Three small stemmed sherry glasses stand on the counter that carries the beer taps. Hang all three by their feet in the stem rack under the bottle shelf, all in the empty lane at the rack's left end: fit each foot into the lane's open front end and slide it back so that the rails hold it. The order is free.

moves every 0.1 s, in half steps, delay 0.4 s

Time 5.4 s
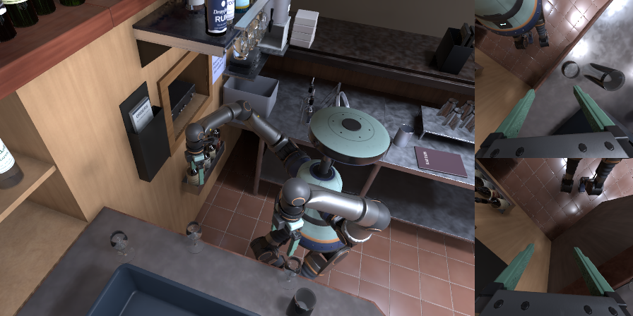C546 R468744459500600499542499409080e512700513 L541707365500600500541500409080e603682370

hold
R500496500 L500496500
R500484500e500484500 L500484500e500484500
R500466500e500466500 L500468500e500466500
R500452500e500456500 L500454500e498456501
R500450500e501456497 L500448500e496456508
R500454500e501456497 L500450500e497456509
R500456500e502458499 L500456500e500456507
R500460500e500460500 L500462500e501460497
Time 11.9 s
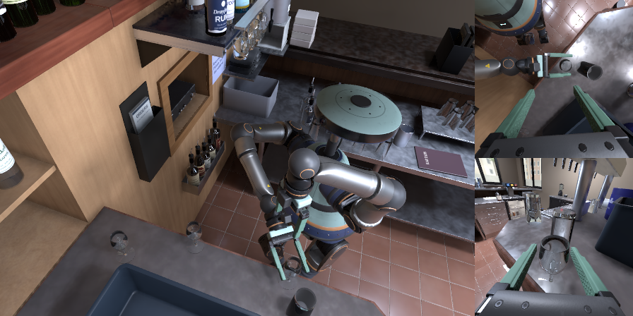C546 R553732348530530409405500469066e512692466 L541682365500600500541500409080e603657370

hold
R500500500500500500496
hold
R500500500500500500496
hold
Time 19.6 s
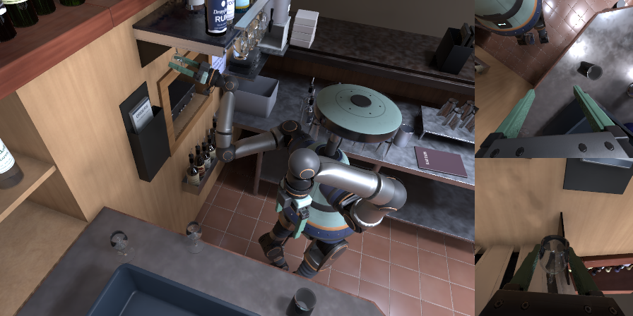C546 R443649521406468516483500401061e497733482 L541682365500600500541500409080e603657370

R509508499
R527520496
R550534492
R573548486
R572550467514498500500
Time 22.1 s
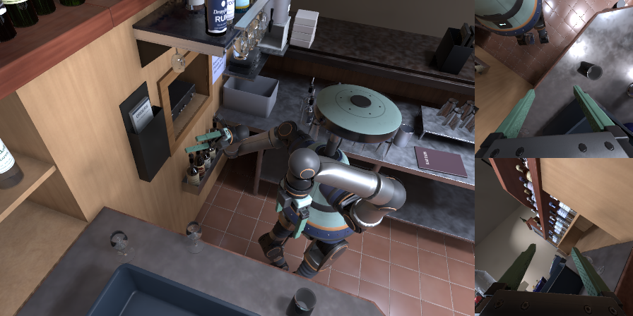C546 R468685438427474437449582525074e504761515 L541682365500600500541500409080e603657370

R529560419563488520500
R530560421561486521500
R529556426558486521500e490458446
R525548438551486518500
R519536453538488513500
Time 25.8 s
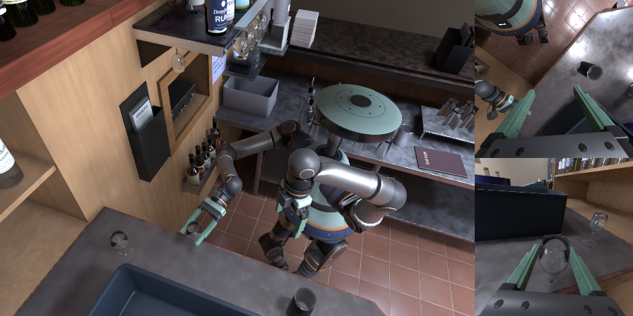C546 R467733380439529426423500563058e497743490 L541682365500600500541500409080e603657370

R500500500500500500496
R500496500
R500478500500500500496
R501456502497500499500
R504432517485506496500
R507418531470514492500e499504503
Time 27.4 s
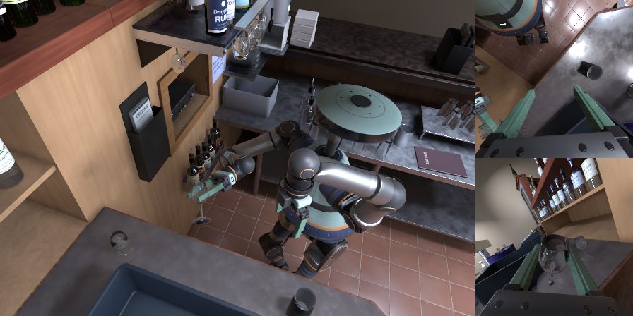C546 R472698402425489435442559556052e500753491 L541682365500600500541500409080e603657370

R520426578437506493500e525514451
R523428582435506494500e524508447
R524432588434504492500
R526436594435502491500
R528444600436502488500
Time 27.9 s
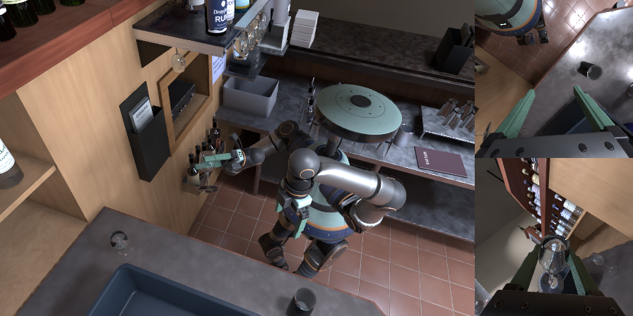C546 R477678422418462456452587514052e506760482 L541682365500600500541500409080e603657370

R530450603436502488500
R530454606435502487500
R529460604436502488500e494432463
R531464608434502492500e487424475
R531468608435504494500e497424471
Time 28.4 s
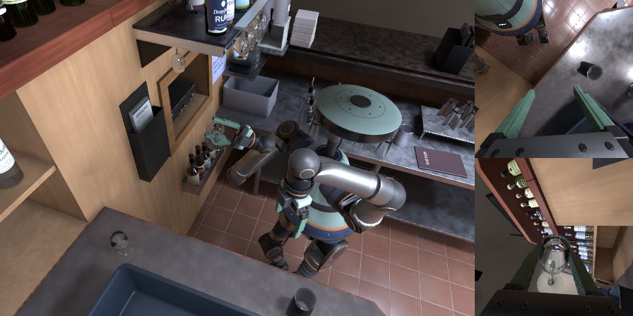C546 R484661448414451486459583462052e511755467 L541682365500600500541500409080e603657370

R533470606434504497500
R532472599437506500500e495416489
R531474598438508502500e486412505
R527478591442508504500e493420507
R523484572455508505500e496444505
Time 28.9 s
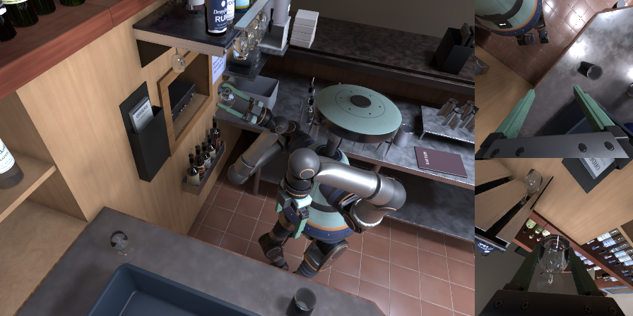C546 R492651476410459515464549421052e511735457 L541682365500600500541500409080e603657370

R516490547469506504500
R507494524485504503500
hold
hold
hold
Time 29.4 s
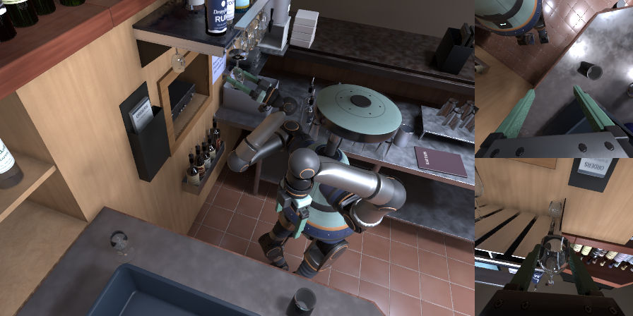C546 R500646499413470539458504409052e509717458 L541682365500600500541500409080e603657370

R489502505499500498500
R475504510
R465504512
R462502512
R461500515
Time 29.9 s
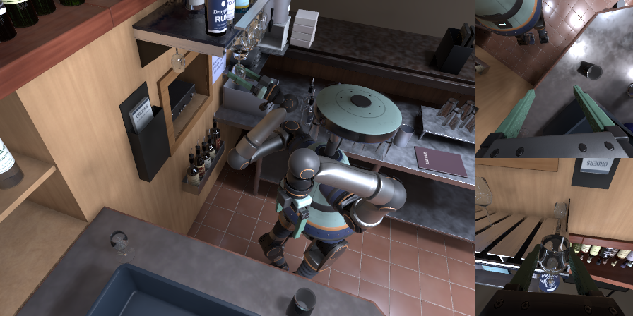C546 R500645501414471541457500410052e509717458 L541682365500600500541500409080e603657370

R460500516
R448500519
R436500523
R425502528
R417502531
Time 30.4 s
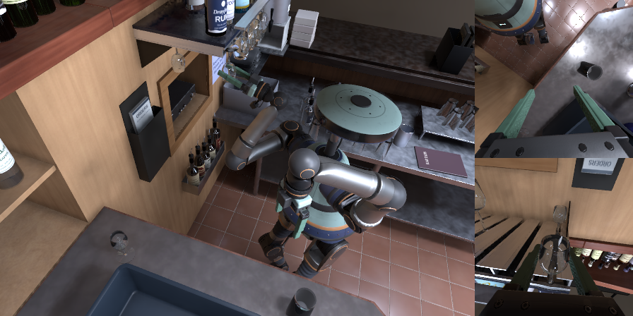C546 R491646505413472541457500410052e507721461 L541682365500600500541500409080e603657370

R418500530
R425500528502500499500
R444502522
R465506512500500500500
R482510505
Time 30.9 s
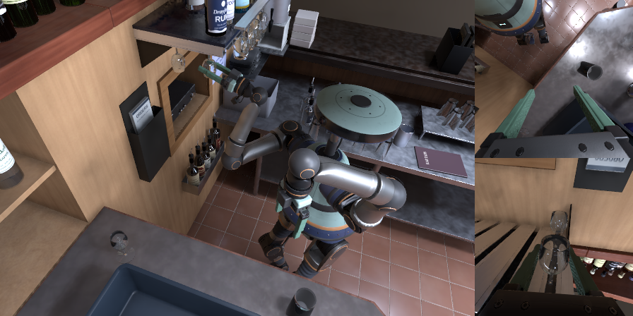C546 R471646512413472541457500410052e503728467 L541682365500600500541500409080e603657370

R492512503
R498508501
hold
hold
R500502500499500498522
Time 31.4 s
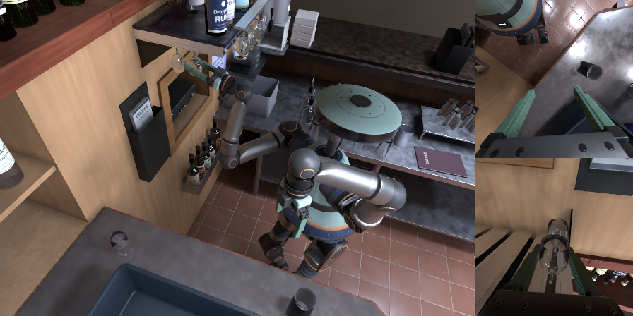C546 R460648516413472541457500410052e501733472 L541682365500600500541500409080e603657370

hold
hold
hold
hold
hold
R503502498
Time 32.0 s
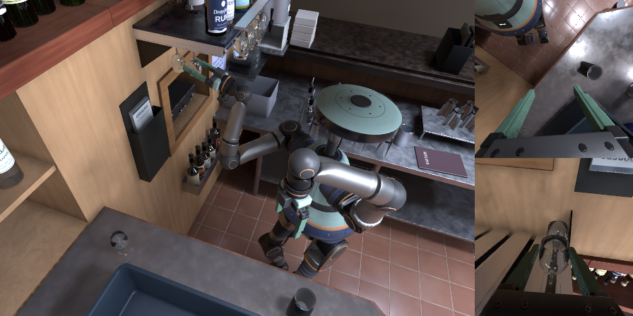C546 R460649517413473541457500410069e501733472 L541682365500600500541500409080e603657370

R517512493
R535526483
R558540472
R568548460506500498500
R545548439527498493500
R512542419549496486500
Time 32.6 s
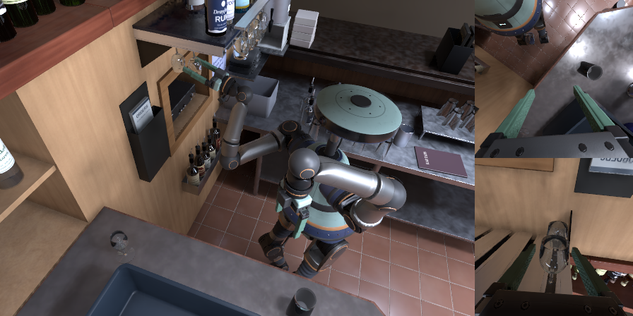C546 R461650516413473541457500410074e501734472 L541682365500600500541500409080e603657370

R484532411562494484500
R471522413565494489500
R467520414566494493500e499546547
R464520413567496495500
R463522411568496497500
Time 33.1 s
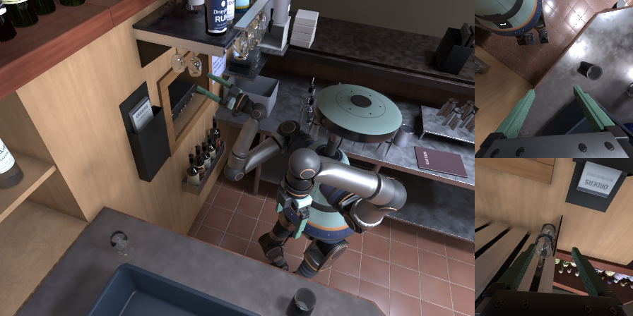C546 R472662499410469532460526412074e507750469 L541682365500600500541500409080e603657370

R463524409568496497500
R465528407568496499500
R464532406569496501500
R462538403570496503500
R464540403566496503500
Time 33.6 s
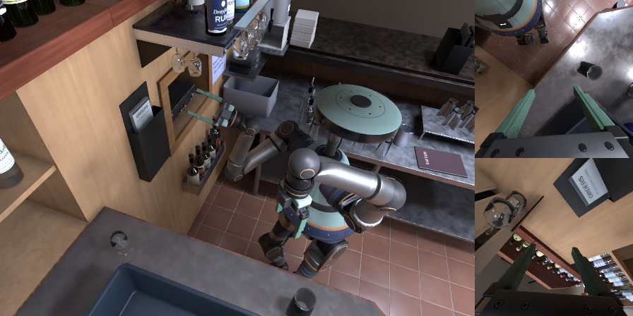C546 R464667478407463509465571439074e507759480 L541682365500600500541500409080e603657370

R465546400567496505500
R465548400567494505500
R464550403567494505500
R465552405568494507500
R465554405568492507500
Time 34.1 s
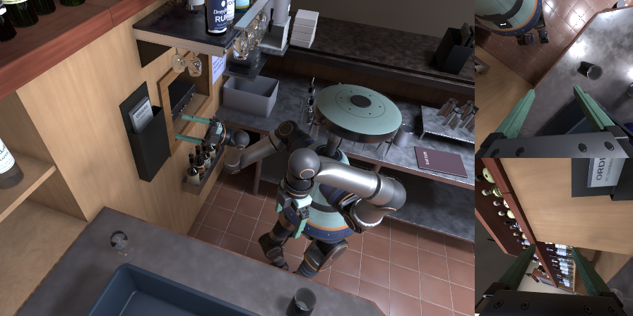C546 R453677450408466481466594498074e504761494 L541682365500600500541500409080e603657370

R464554406566490508500
R465552407566488510500
R466554409567488512500
R467552411565486513500
R467552411565482513500
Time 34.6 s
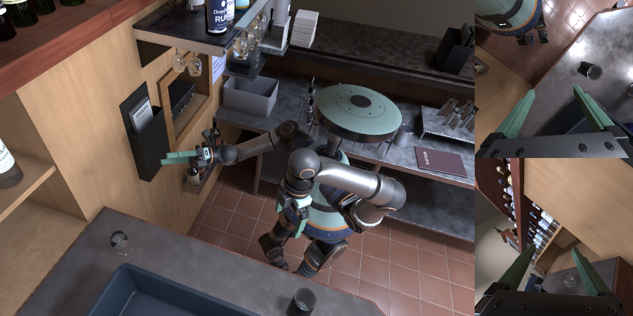C546 R444690426410479461461579547074e500755499 L541682365500600500541500409080e603657370

R468550415561482514500
R470546421556482514500
R479534439544484514500
R488522458530488508500
R495510479515492504500
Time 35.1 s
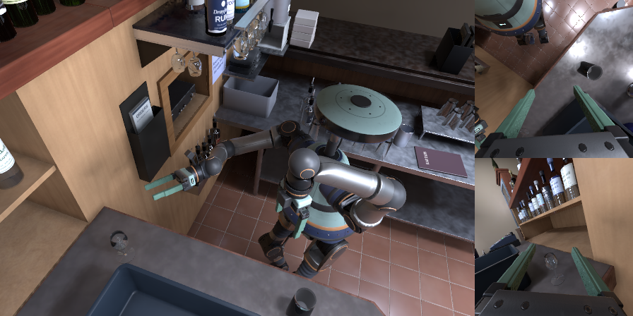C546 R433707400418502443446528579074e495738494 L541682365500600500541500409080e603657370

hold
R500498500
hold
R499502498
R492514491
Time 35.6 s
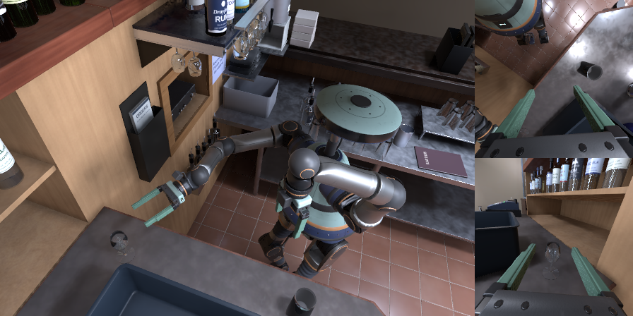C546 R428714388424513437436500577074e495731490 L541682365500600500541500409080e603657370

R483530485498500501500
R472542478498500504500
R467548474498500504500
R467542474498500504500
R468536476
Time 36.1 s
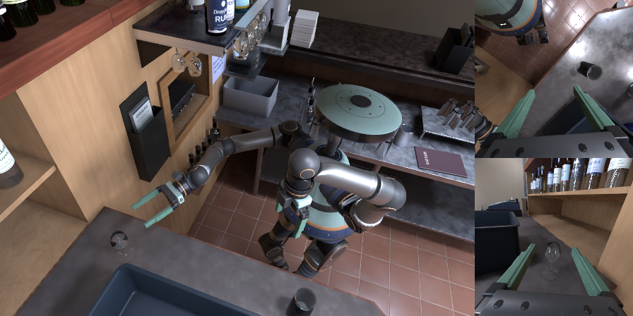C546 R427716387424513437436500577074e495733488 L541682365500600500541500409080e603657370

R471526476498500501500
R472520478
R471516476
R471514476
R474508477
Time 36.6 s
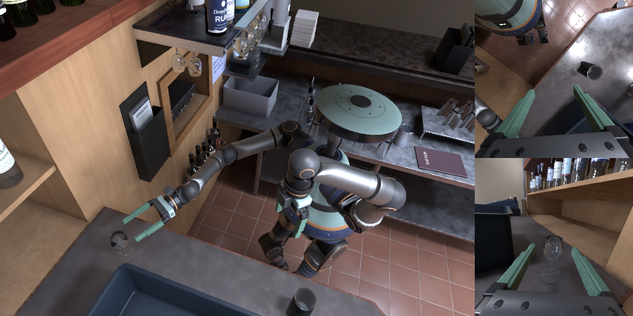C546 R419726381423510437436500577074e498736481 L541682365500600500541500409080e603657370

R477506482
R486502490
hold
hold
hold
